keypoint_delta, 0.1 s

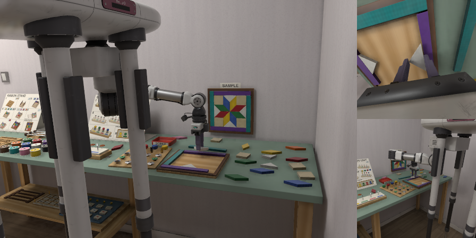R 85 416 1297, 0 100 -1, 37 1 93, 37. Base. Camera 479, -1 21 98, 100 4 0

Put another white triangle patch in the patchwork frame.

R500508500502500504498500496 B500500500
